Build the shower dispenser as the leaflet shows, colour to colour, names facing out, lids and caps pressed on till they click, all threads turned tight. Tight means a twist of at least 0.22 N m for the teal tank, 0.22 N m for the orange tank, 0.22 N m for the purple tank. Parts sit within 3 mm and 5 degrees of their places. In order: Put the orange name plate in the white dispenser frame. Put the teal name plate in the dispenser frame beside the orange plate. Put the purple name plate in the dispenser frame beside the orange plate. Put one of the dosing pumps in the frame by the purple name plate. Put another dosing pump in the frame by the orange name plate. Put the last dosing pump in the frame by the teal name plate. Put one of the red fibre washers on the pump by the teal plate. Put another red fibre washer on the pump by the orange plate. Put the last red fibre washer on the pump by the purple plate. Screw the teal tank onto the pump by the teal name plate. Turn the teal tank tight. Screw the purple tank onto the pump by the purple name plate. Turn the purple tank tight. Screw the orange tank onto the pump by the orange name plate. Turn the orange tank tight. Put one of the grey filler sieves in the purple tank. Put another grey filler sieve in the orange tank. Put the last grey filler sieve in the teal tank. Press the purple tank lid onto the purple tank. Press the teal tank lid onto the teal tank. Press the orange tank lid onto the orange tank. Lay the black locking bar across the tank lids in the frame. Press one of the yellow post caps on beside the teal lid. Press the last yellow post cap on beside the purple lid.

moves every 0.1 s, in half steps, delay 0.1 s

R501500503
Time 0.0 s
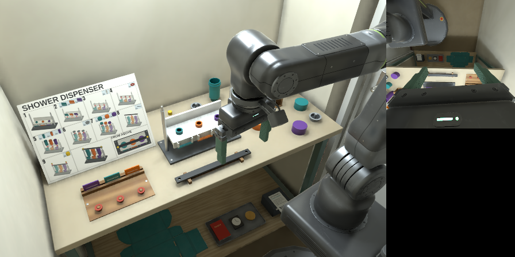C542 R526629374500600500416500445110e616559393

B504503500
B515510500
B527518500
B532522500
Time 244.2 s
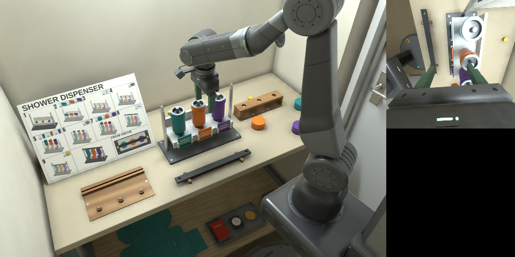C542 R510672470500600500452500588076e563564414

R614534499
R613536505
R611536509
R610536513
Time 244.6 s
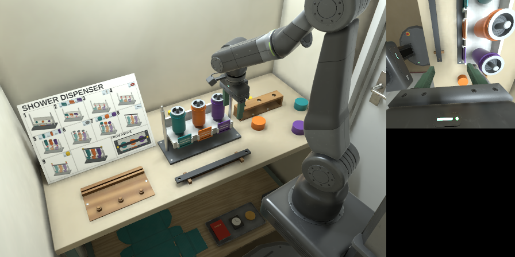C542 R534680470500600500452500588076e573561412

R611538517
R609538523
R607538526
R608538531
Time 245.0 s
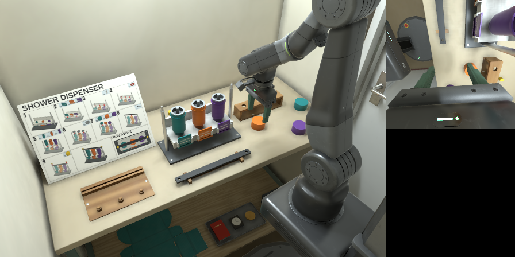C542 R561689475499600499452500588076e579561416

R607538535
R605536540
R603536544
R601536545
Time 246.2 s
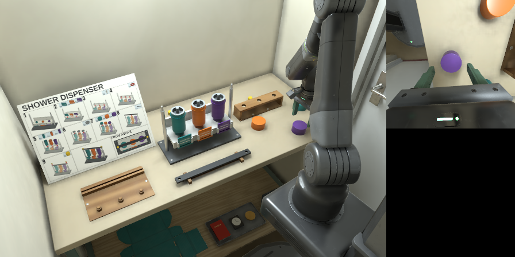C542 R606713495500600499452501588076e590574452

hold
hold
hold
R501498498
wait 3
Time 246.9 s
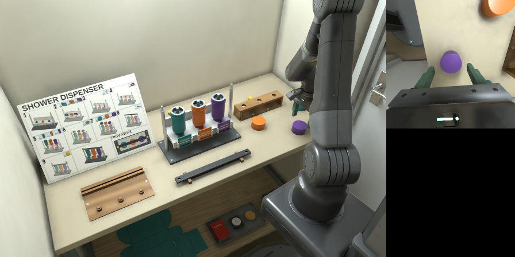C542 R606714495500600500452500588076e590574452

hold
hold
R497500497
R495500496
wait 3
R501510498
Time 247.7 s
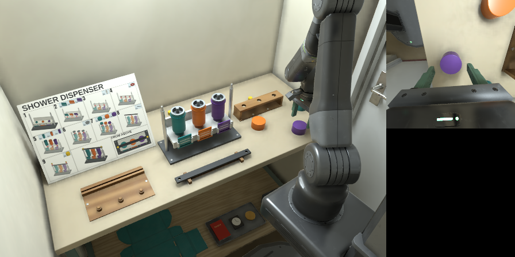C542 R605714495500600500452500588076e590574452

R500524500
R500536500
R499538497
R499530497
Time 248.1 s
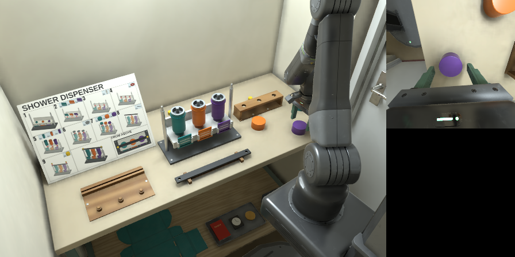C542 R605720495500600499452501588076e590579459

R499518497
hold
R501500498
R500498500502500501460
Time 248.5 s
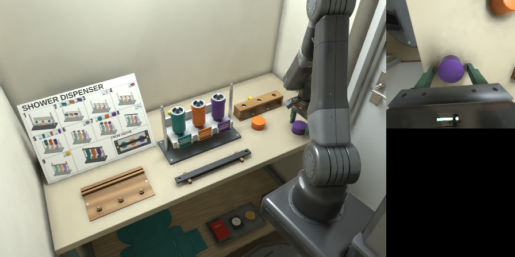C542 R605724495500600499452501588076e590580461

R499500497502500501460
R499500497500500500460
R501498498500500500460
R501498498500500500490
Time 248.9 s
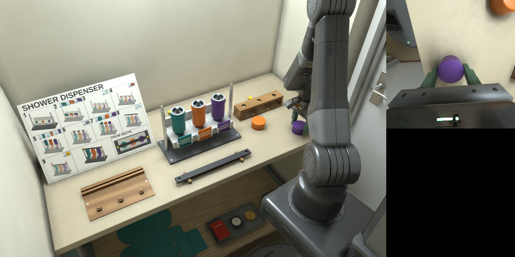C542 R605724495500600500452500588058e590580461

R499498497500500500490
R498498499500500500490
hold
hold
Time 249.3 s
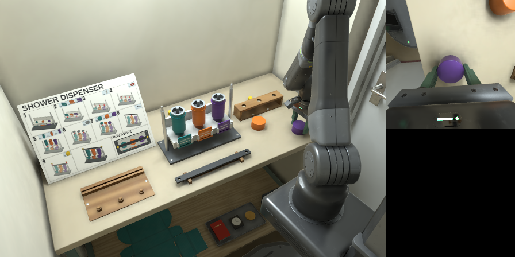C542 R605724495500600500452500588058e590580461

hold
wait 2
R499480497
R495458496
R482440496
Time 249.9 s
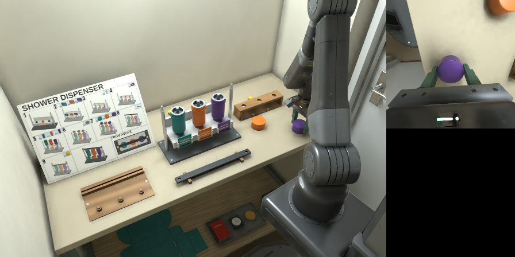C542 R605719495500600500452500588058e590577457

R467432497
R448428497
R430426495
R415424496
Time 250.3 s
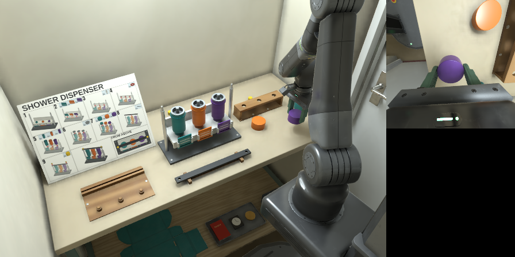C542 R594704494500600500452500588058e585569443

R408424496
R408424496
R408424496
R406424495
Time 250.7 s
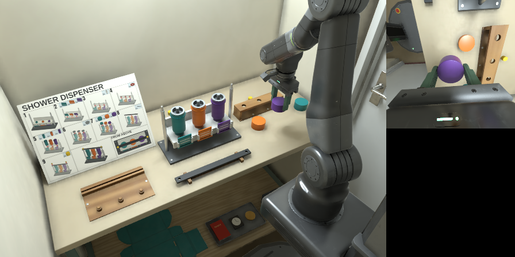C542 R577690494500600500452500588058e581565431

R406424497
R406424497500502500500
R406424497
R408430498499500502500
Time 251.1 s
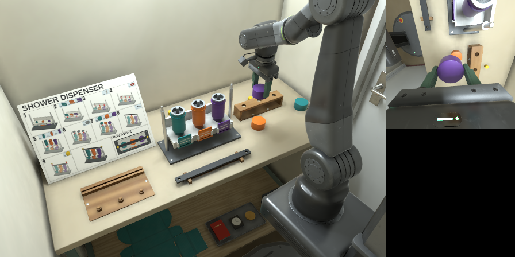C542 R554671493501600500453500588058e578562419

R410438497
R412456497
R417474497
R420488498
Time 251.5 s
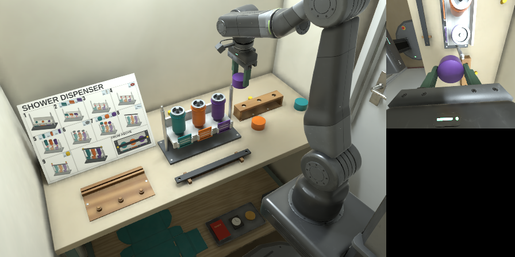C542 R535661493500600500453500588058e573562419

R425498497
R439514498
R456528498
R475544498
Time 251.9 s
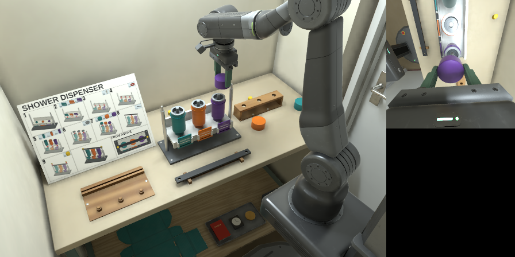C542 R521664493500600500453500588058e566565422

R490554499
R498544499
R501528498
R501512496
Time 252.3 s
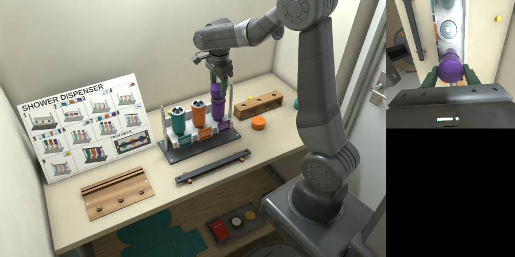C542 R520673493500600500453500588058e563567425

hold
R503498499
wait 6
R503498499
R504498499
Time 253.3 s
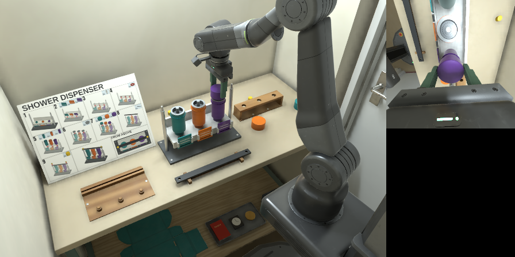C542 R520674492500600500453500588058e562567426

hold
hold
hold
R501502498
R501506498
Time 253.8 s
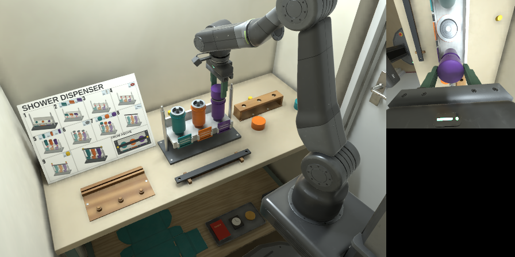C542 R520674493500600500453500588058e562567426

R501508498
R501508498
R501508498
R501510498
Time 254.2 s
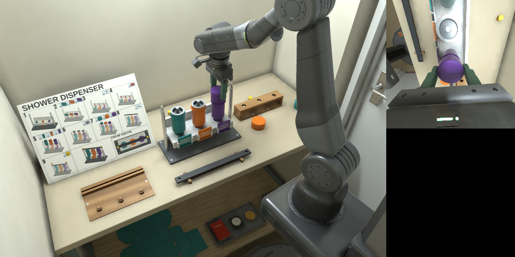C542 R520676493500600500453500588058e561567427

R503510499
R503508499
R501506498
R501508498
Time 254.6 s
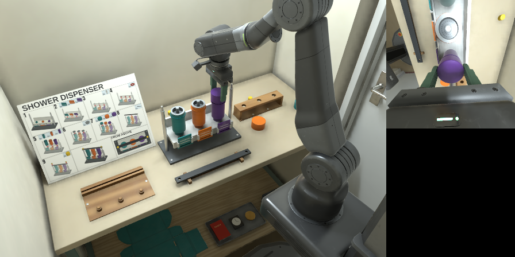C542 R520678493500600500453500588058e561568427

R503508499
R503508499
R503512499
R503516499
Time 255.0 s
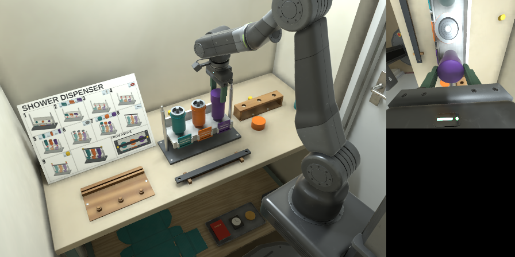C542 R520679493500600500453500588058e560568428

R501520498
R501524498
R500500500
hold
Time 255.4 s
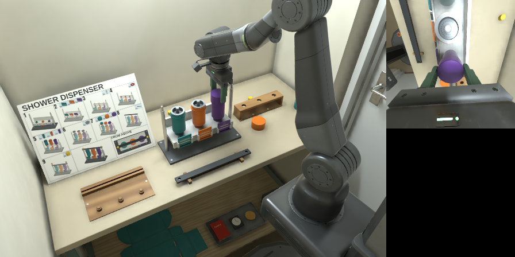C542 R520679493500600500453500588058e560568428

hold
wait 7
R501500498500500500512
hold
hold
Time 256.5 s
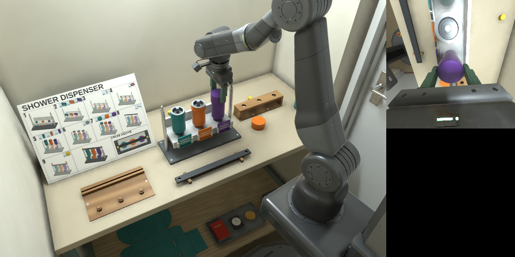C542 R520679493500600500453500588058e560568428

hold
R503498499
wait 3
R501478498
R503456499500500500506
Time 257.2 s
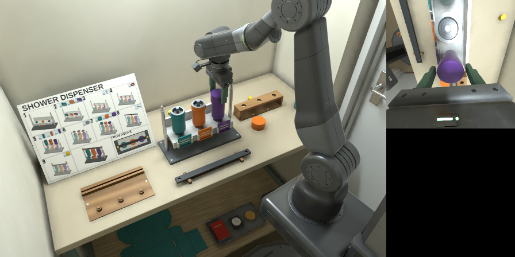C542 R520679493500600500453500588070e561568427

R506444500
R514446503
R530462510
R549482519
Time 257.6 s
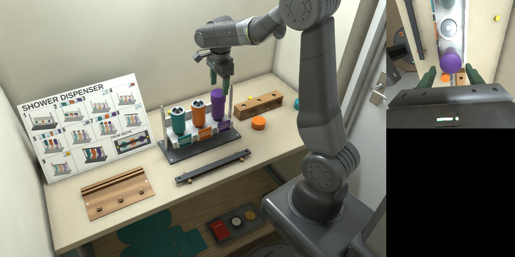C542 R522668493500600500453500588076e566565424

R569508528
R586528534
R596540540
R604542542
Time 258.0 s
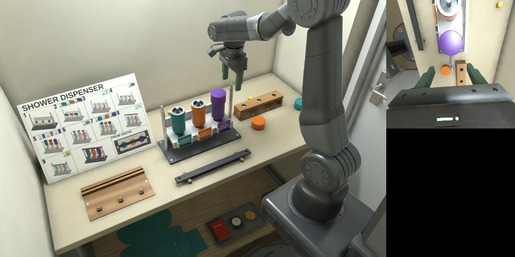C542 R535670499500600500453500588076e569565426

R606544543
R606546543501502498500
R605544545
R606544543
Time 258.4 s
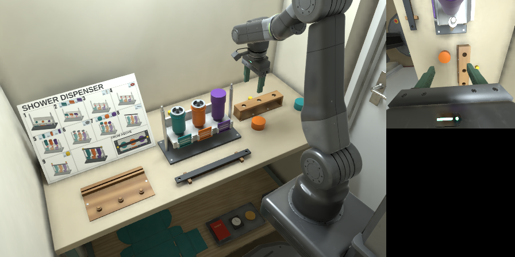C542 R557680508500600500453500588076e574567435

R606544543
R605544545
R605544545
R606546543
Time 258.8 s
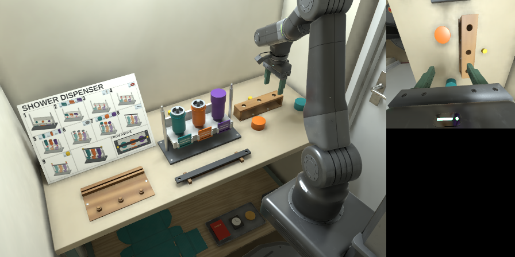C542 R583691520500600500453500589076e582573450

R604546542
R602544542
R591544538
R578544531
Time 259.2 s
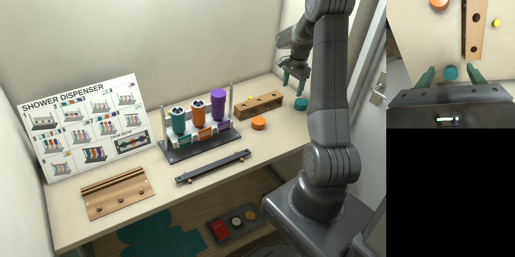C542 R606701529500600500453500589076e591582463

R556548521
R537550515
R519540507
R506526500
